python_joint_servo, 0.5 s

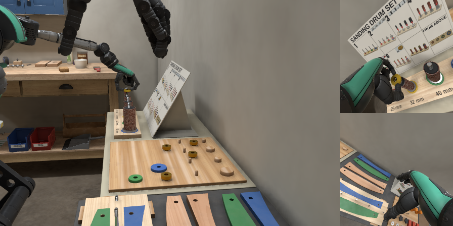R joints 108 88 -66 113 -91 91 -155, 417 -384 414, 0 0 -100, 100 0 0, 96, tips 15 -12 123, 21 106 124, 4 106 125, -13 107 122, -28 104 102. L joints 54 95 -68 70 120 -40 -29, 421 674 128, 2 -3 -100, -99 -14 -2, 16, tips 17 -25 106, 17 -68 108, 6 -45 63, -10 -42 56, -22 -41 51. Torso joints 287. Base. Camera 439 -808 445, 12 95 -27, 99 -12 1
right.servo_j([1.885, 1.528, -1.148, 1.971, -1.582, 1.588, -2.704])
right.gripper.move(0.096)
right.move_thumb(0.015, -0.012, 0.123)
right.move_index(0.021, 0.106, 0.124)
right.move_middle(0.004, 0.106, 0.125)
right.move_ring(-0.013, 0.107, 0.122)
right.move_little(-0.028, 0.104, 0.102)
left.servo_j([0.942, 1.664, -1.185, 1.216, 2.099, -0.695, -0.513])
left.gripper.move(0.016)
left.move_thumb(0.017, -0.025, 0.106)
left.move_index(0.017, -0.068, 0.108)
left.move_middle(0.006, -0.045, 0.063)
left.move_ring(-0.010, -0.042, 0.056)
left.move_little(-0.022, -0.041, 0.051)
torso.move(0.287)
base.move(0.000, 0.000, 0.000)

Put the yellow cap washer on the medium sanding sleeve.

left.servo_j([0.921, 1.635, -1.216, 1.190, 2.140, -0.648, -0.552])
left.gripper.move(0.001)
left.move_thumb(0.018, -0.029, 0.105)
left.move_index(0.018, -0.063, 0.106)
left.move_ring(-0.010, -0.043, 0.056)
left.move_little(-0.021, -0.040, 0.052)
